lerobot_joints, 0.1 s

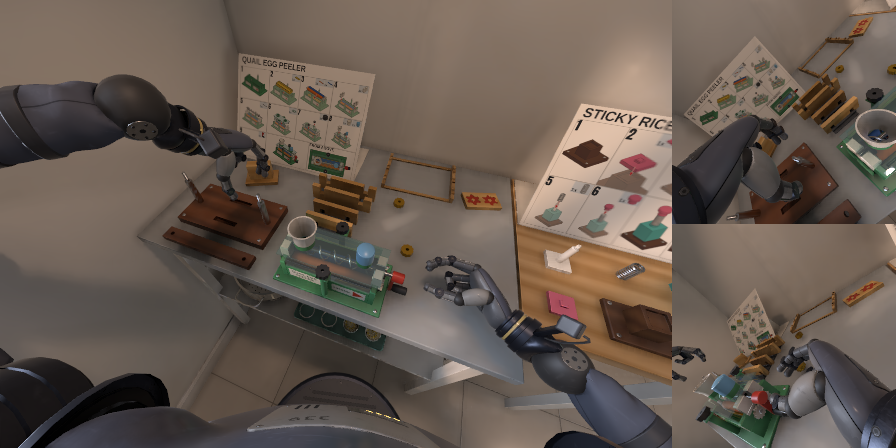R joints -37 53 -2 132 124 -7 -4, 365 -158 87, 19 96 -19, 98 -20 1, 32, tips 15 23 125, 23 70 126, 7 70 126, -10 40 66, -21 40 59. L joints 122 67 -118 125 80 -54 37, 482 228 193, 0 0 -100, -91 41 0, 66, tips 15 -6 124, 23 -87 125, 7 -88 125, -10 -41 66, -22 -39 60. Torso joints 690. Base. Head 6 52. Camera 124 9 544, 61 7 -79, 11 -99 0
{"right_j1.pos": -37.4, "right_j2.pos": 52.9, "right_j3.pos": -2.0, "right_j4.pos": 132.2, "right_j5.pos": 124.4, "right_j6.pos": -7.2, "right_j7.pos": -4.4, "right_grip.pos": 34, "right_thumb_x.pos": 14.6, "right_thumb_y.pos": 22.7, "right_thumb_z.pos": 124.7, "right_index_x.pos": 23.4, "right_index_y.pos": 70.1, "right_index_z.pos": 125.6, "right_middle_x.pos": 6.6, "right_middle_y.pos": 70.1, "right_middle_z.pos": 125.5, "right_ring_x.pos": -9.9, "right_ring_y.pos": 40.1, "right_ring_z.pos": 65.9, "right_little_x.pos": -21.1, "right_little_y.pos": 39.5, "right_little_z.pos": 59.1, "left_j1.pos": 122.3, "left_j2.pos": 67.5, "left_j3.pos": -117.6, "left_j4.pos": 124.7, "left_j5.pos": 79.9, "left_j6.pos": -54.2, "left_j7.pos": 37.1, "left_grip.pos": 69, "left_thumb_x.pos": 14.6, "left_thumb_y.pos": -5.9, "left_thumb_z.pos": 123.8, "left_index_x.pos": 23.5, "left_index_y.pos": -87.1, "left_index_z.pos": 125.0, "left_middle_x.pos": 6.6, "left_middle_y.pos": -87.6, "left_middle_z.pos": 125.1, "left_ring_x.pos": -10.2, "left_ring_y.pos": -40.5, "left_ring_z.pos": 66.5, "left_little_x.pos": -21.6, "left_little_y.pos": -38.7, "left_little_z.pos": 59.8, "t1.pos": 689.8, "forward.pos": 0.0, "left.pos": 0.0, "turn_left.pos": 0.0, "pan.pos": 6.3, "tilt.pos": 52.3}

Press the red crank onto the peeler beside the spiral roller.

{"right_j1.pos": -38.1, "right_j2.pos": 53.5, "right_j3.pos": 4.4, "right_j4.pos": 129.5, "right_j5.pos": 129.8, "right_j6.pos": -12.1, "right_j7.pos": -5.5, "right_grip.pos": 34, "right_thumb_x.pos": 14.7, "right_thumb_y.pos": 22.5, "right_thumb_z.pos": 124.6, "right_index_x.pos": 23.4, "right_index_y.pos": 70.1, "right_index_z.pos": 125.6, "right_middle_x.pos": 6.6, "right_middle_y.pos": 70.0, "right_middle_z.pos": 125.5, "right_ring_x.pos": -9.9, "right_ring_y.pos": 40.0, "right_ring_z.pos": 65.8, "right_little_x.pos": -20.8, "right_little_y.pos": 39.6, "right_little_z.pos": 59.2, "left_j1.pos": 122.4, "left_j2.pos": 67.5, "left_j3.pos": -117.5, "left_j4.pos": 124.7, "left_j5.pos": 80.0, "left_j6.pos": -54.3, "left_j7.pos": 37.0, "left_grip.pos": 70, "left_thumb_x.pos": 14.6, "left_thumb_y.pos": -5.8, "left_thumb_z.pos": 123.8, "left_index_x.pos": 23.5, "left_index_y.pos": -87.3, "left_index_z.pos": 125.0, "left_middle_x.pos": 6.7, "left_middle_y.pos": -87.8, "left_middle_z.pos": 125.1, "left_ring_x.pos": -10.2, "left_ring_y.pos": -40.6, "left_ring_z.pos": 66.5, "left_little_x.pos": -21.4, "left_little_y.pos": -38.6, "left_little_z.pos": 59.9, "t1.pos": 689.2, "forward.pos": 0.0, "left.pos": 0.0, "turn_left.pos": 0.0, "pan.pos": 6.3, "tilt.pos": 52.3}
